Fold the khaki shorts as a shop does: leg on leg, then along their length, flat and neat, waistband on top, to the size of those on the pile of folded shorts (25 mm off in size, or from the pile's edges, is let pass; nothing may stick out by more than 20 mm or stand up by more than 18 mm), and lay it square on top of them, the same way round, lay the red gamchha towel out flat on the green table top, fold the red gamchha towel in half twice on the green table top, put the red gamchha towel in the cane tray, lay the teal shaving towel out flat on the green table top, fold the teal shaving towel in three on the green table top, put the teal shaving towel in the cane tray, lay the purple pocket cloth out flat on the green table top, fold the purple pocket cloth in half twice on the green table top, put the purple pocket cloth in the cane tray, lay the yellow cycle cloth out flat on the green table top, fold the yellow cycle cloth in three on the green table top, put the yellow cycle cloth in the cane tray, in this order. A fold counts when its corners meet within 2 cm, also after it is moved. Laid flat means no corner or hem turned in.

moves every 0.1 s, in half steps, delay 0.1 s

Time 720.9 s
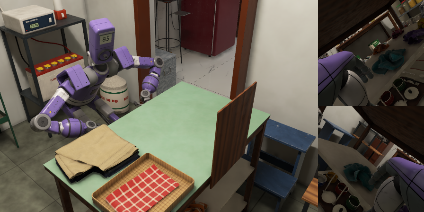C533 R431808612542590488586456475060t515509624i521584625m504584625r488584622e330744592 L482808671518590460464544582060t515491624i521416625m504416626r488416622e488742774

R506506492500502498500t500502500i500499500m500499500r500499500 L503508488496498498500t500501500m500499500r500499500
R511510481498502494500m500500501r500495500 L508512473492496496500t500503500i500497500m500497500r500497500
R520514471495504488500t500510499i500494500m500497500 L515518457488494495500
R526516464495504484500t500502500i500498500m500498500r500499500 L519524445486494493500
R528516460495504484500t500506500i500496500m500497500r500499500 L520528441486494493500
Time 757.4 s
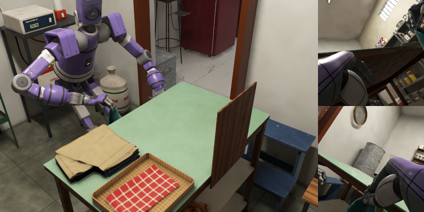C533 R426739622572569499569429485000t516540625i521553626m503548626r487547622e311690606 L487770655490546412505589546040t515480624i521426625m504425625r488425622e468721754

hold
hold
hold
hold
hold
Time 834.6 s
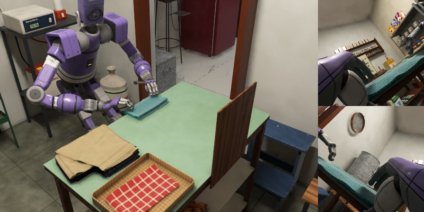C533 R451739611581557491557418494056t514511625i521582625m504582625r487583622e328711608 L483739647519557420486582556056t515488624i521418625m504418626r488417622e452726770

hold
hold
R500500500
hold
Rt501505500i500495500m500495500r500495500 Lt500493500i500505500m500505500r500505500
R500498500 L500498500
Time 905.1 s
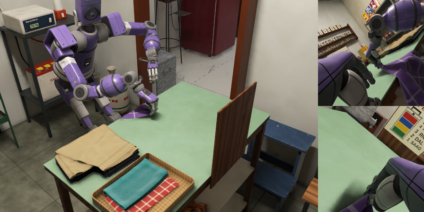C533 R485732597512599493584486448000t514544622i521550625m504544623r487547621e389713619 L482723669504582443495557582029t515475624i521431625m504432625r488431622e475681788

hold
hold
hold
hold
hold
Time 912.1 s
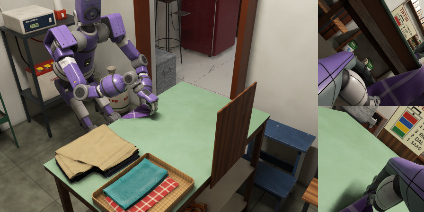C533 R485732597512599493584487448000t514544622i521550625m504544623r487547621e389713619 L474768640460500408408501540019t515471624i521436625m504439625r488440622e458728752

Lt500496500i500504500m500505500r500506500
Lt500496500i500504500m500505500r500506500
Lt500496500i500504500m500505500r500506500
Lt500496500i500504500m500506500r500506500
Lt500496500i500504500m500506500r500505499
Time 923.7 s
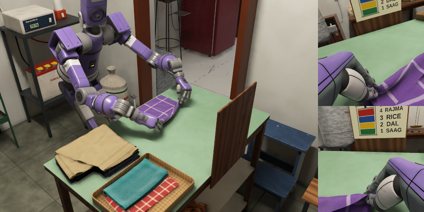C533 R494730562550576541574486434000t514544622i521549625m504544623r487547621e395709605 L524731621480592468426507567000t515458625i522447626m506451626r488453621e487711719

Lt504467482i497521490m499511493r500499500
L502502500t502484492i499505497m498500497r499491501
L502502498t500510499i499488499m498484499r499482501
L502502498t500522500i499480500m499479501r499478501
L502502498t500526501i499481500m500482500r500479500
Lt500518501i500486500m500487500r501488499
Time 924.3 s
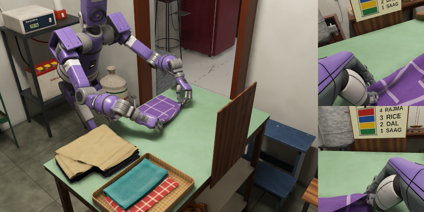C533 R494730562550576541574486434000t514544622i521549625m504544623r487547621e395709605 L525731620480593468426507567029t515475624i521430626m504432626r487431622e487711718

L502500500t500506500i500495499r501494499
L504500500
Lm500499500
L504502498
hold
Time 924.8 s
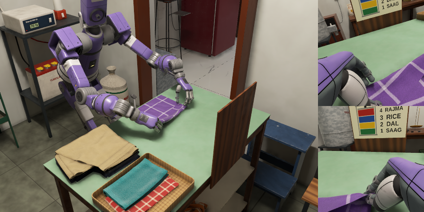C533 R494730562550576541574486434000t514544622i521549625m504544623r487547621e395709605 L525732620480593468426507567041t515481624i521425625m504425625r488425622e487710718

L504500500
hold
hold
hold
L504500504
L513500509
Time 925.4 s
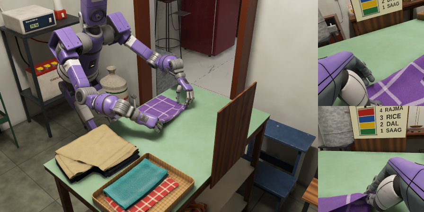C533 R494730562550576541574486434000t514544622i521549625m504544623r487547621e395709605 L526732620480593468426507567041t515481624i521425625m504425625r488425622e487710718

L521500517
L525500523
L528500526
L528500528
L526498529
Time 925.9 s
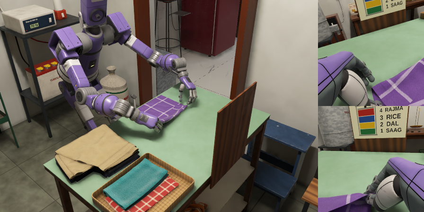C533 R494730562550576541574486434000t514544622i521549625m504544623r487547621e395709605 L532732625480593468426507567041t515481624i521425625m504425625r488425622e489709721

L524496529
L520490527
L515486523
L509478521
L507470522
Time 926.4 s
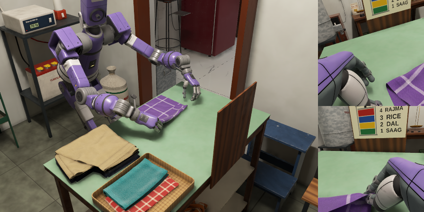C533 R494730562550576541574486434000t514544622i521549625m504544623r487547621e395709605 L537729632480592468426507567041t515481624i521425625m504425625r488425622e491707725

L503470518
L501476512
hold
hold
hold
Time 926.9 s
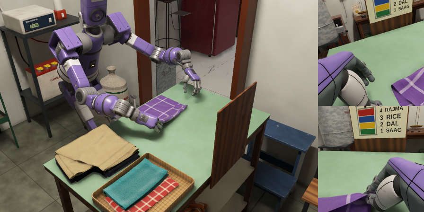C533 R494730562550576541574486434000t514544622i521549625m504544623r487547621e395709605 L537724635480593468426507567041t515481624i521425625m504425625r488425622e492706727

hold
L492498492498500494500t500503500i500497500m500497500r500497500
L483496483495500488500t500509500i500491500m500491500r500491500
L472494472491500481500t500514500i500486500m500486500r500486500
L466494464489500477500r500488500
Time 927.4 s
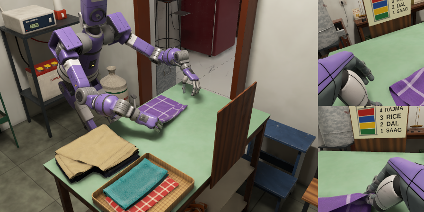C533 R494730562550576541574486434000t514544622i521549625m504544623r487547621e395709605 L535723632487593465427515566056t515488624i521417625m504417625r487417622e490708728

L462494462488500473500
L460494460488500473500
L460496460486500473500
L460498460486500473500
L460500460486500473500
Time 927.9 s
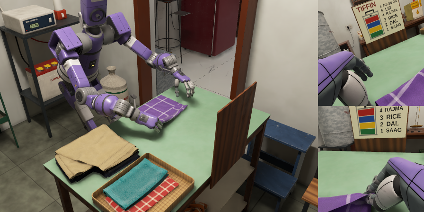C533 R494730562550576541574486434000t514544622i521549625m504544623r487547621e395709605 L525722622509588454433539563069t515495624i521411625m504411625r487410622e484716726

L460500460488500473500
L460502460490500475500
L462502460491500479500
L460504460491500481500
L460504462491500481500e467524476
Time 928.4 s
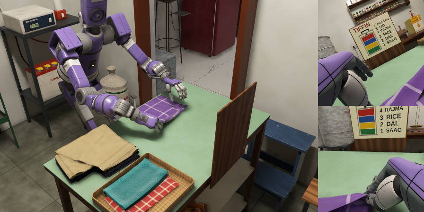C533 R494730562550576541574486434000t514544622i521549625m504544623r487547621e395709605 L516721611527580446444558558069t515495624i521411625m504411625r487410622e474724720

L460504462491502481500e465522476
L460506462491502483500e458522474
L458506460493500482500e454522471
L460506462493498482500e462516474
L462506462491500481500e471512478
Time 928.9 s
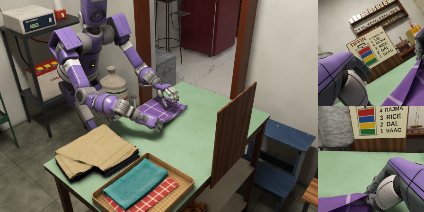C533 R494730562550576541574486434000t514544622i521549625m504544623r487547621e395709605 L505722601539570441454571554069t515495624i521411625m504411625r487410622e464729714

L464508462491500483500e467512476
L470510462495500488500
L473512456498500492500
L481516453498500496500
L487520453498500496500
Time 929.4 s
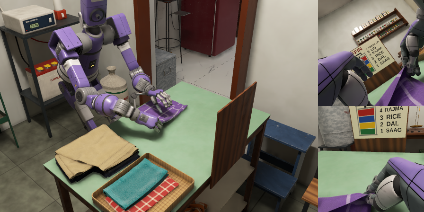C533 R494730562550576541574486434000t514544622i521549625m504544623r487547621e395709605 L498725590546563437462578550069t515495624i521411625m504411625r487410622e455731705

L492518458
L494514470498500498500
L497508486
hold
L500500500
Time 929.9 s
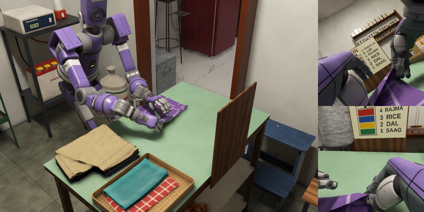C533 R494730562550576541574486434000t514544622i521549625m504544623r487547621e395709605 L497728584547562437463579549069t515495624i521411625m504411625r487410622e451730699

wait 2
L502500496e510496499
L506502492e516492495
L511504487e517488491
L513502483e517486487
L515502483e519484485
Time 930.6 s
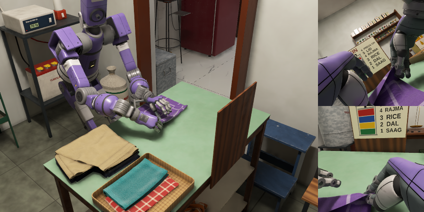C533 R494730562550576541574486434000t514544622i521549625m504544623r487547621e395709605 L498728581547562437463579549069t515495624i521411625m504411625r487410622e454728697

L517500483e519484487
L519500485e519484487
L519498485e517484487
L515500489
L512498491
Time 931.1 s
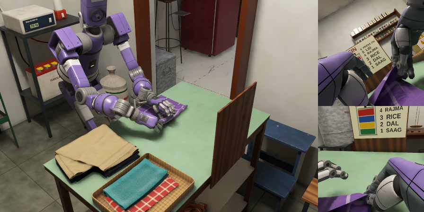C533 R494730562550576541574486434000t514544622i521549625m504544623r487547621e395709605 L503728577547562437463579549069t515495624i521411625m504411625r487410622e458724694

hold
hold
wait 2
L506500496
L512498491
L516494493
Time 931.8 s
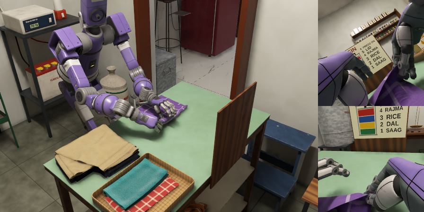C533 R494730562550576541574486434000t514544622i521549625m504544623r487547621e395709605 L504728576547562437463579549069t515495624i521411625m504411625r487410622e459723692

L516492497
L520492507
L523494517
L521498523
L517498523
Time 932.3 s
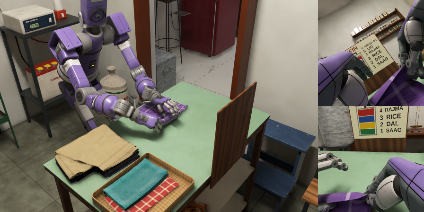C533 R494730562550576541574486434000t514544622i521549625m504544623r487547621e395709605 L509726578547562437463579549069t515495624i521411625m504411625r487410622e462722694

L517498523
L517498523
L517498523
L515498523
L515500523
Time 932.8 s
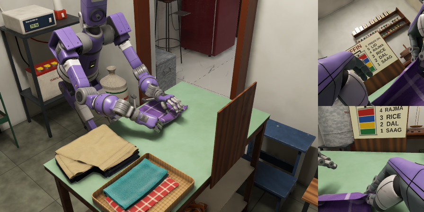C533 R494730562550576541574486434000t514544622i521549625m504544623r487547621e395709605 L514726584547562437463579549069t515495624i521411625m504411625r487410622e466723700

L516500525
L518498525
L515498523
L515500523
L515500523e520496525
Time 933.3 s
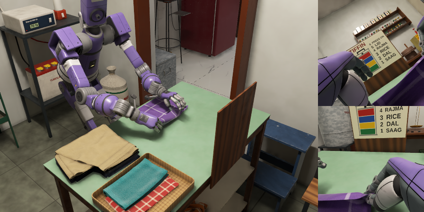C533 R494730562550576541574486434000t514544622i521549625m504544623r487547621e395709605 L518726590547562437463579549069t515495624i521411625m504411625r487410622e469724705

L518498525e520496527
L516496525
L513500523
L515500523
L516498525
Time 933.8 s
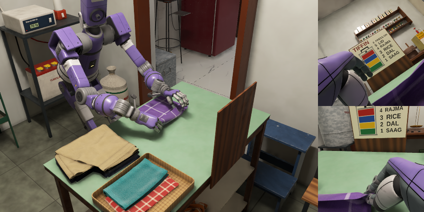C533 R494730562550576541574486434000t514544622i521549625m504544623r487547621e395709605 L522725596547562437463579549069t515495624i521411625m504411625r487410622e473723712

L516498525
L514498525
L514500525
L509500521
L507498516
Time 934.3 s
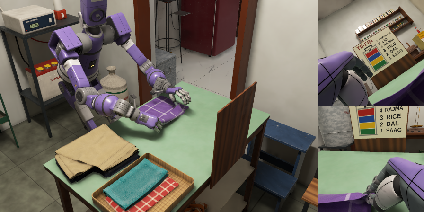C533 R494730562550576541574486434000t514544622i521549625m504544623r487547621e395709605 L526725602547562437463579549069t515495624i521411625m504411625r487410622e475723718

hold
L502500502
hold
hold
L504500504
L509498510
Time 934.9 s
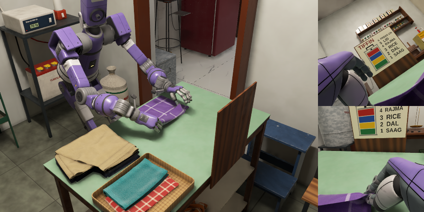C533 R494730562550576541574486434000t514544622i521549625m504544623r487547621e395709605 L526725604547562437463579549069t515495624i521411625m504411625r487410622e475723719

L515498515
L517496517
L519496517
L521494515
L523494511
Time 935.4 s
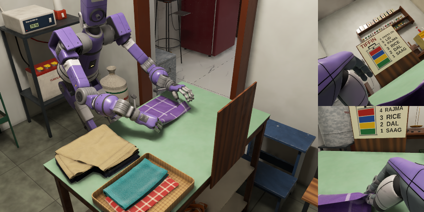C533 R494730562550576541574486434000t514544622i521549625m504544623r487547621e395709605 L530724608547562437463579549069t515495624i521411625m504411625r487410622e478721722

L526492504
L526494498
L524498493
L523500489
L523502487
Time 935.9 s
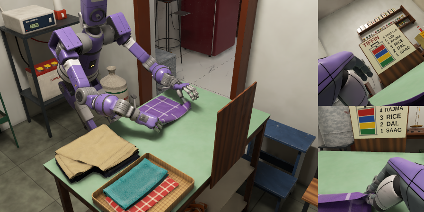C533 R494730562550576541574486434000t514544622i521549625m504544623r487547621e395709605 L537723608547562437463579549069t515495624i521411625m504411625r487410622e480718720

L525500486
L523502485
L523502485
L523504485
L523504487
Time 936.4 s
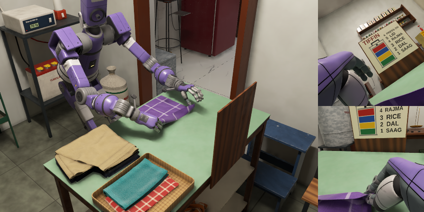C533 R494730562550576541574486434000t514544622i521549625m504544623r487547621e395709605 L543723604547562437463579549069t515495624i521411625m504411625r487410622e481716714

L521506485
L521508485
L521506485
L523506485
L521504485
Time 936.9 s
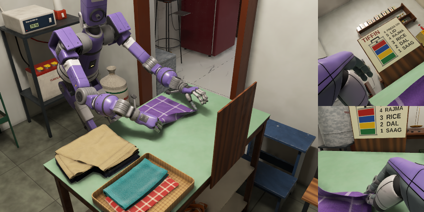C533 R494730562550576541574486434000t514544622i521549625m504544623r487547621e395709605 L549725600547562437463579549069t515495624i521411625m504411625r487410622e481714706

L521502485
L521502485
L523500483
L521502483
L515502485
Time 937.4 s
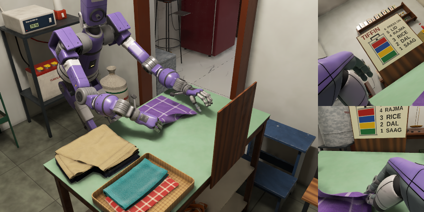C533 R494730562550576541574486434000t514544622i521549625m504544623r487547621e395709605 L554725595547562437463579549069t515495624i521411625m504411625r487410622e480709697

L509502489
L506500496
hold
hold
hold
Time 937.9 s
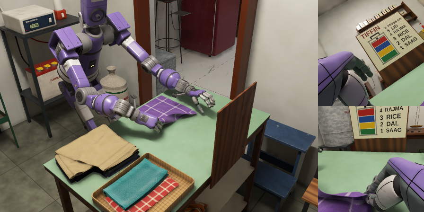C533 R494730562550576541574486434000t514544622i521549625m504544623r487547621e395709605 L556726594547562437463579549069t515495624i521411625m504411625r487410622e480707694

hold
R506506494
R509510489498500498500
R511510487492500494500
R509506489486502493500
R508504492483502491500
R504504496483502491500
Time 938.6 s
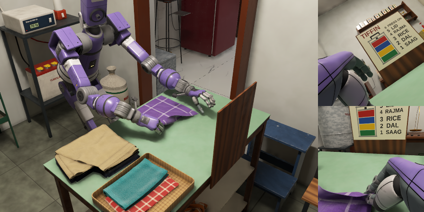C533 R496732559553577535573479435000t514544622i521549625m504544623r487547621e397709605 L556726594547562437463579549069t515495624i521411625m504411625r487410622e480707694

R502504498485502491500
R500502500490502493500
hold
R500500500498500500500
hold
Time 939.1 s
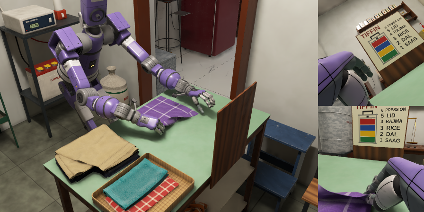C533 R497732558558577528571469437000t514544622i521549625m504544623r487547621e395712607 L556726594547562437463579549069t515495624i521411625m504411625r487410622e480707694

hold
hold
Rt505525487i497480490m501495497r500501501
R502500498t503510495i499494497m500507501r499509502
Rt501489501i500514501m499518502r499517501
Rt500477502i499522500m499522502r499523500
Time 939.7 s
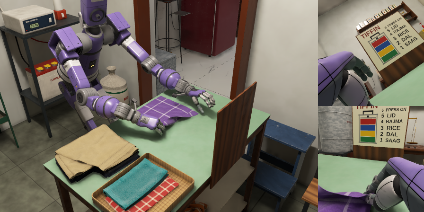C533 R497732558558577527571469437000t515544622i522550625m506547623r487552623e396712607 L556726594547562437463579549069t515495624i521411625m504411625r487410622e480707694

R502502500t500473503i499523499m499524502r501517499
Rt500481502m499516501r501510499
R504500498t500494501i500505500m499508500
Rm500502500
Rt500502500i500498501
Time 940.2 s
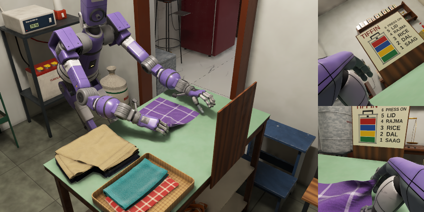C533 R498732558558577527571469437039t515519625i521574625m504573625r487572622e396711607 L556726594547562437463579549069t515495624i521411625m504411625r487410622e480707694

R502500500
R502500498i500499500
R502500498
hold
hold
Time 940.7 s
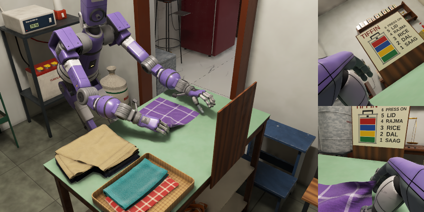C533 R498732558558577527571469437037t515521624i521572626m504573625r487572621e397710606 L556726594547562437463579549069t515495624i521411625m504411625r487410622e480707694

hold
R504500496 L498494504
R510498493 L492488508
R515498489 L489484517
R517500485 L483480519
R519498481498500498500 L481480521502502502500
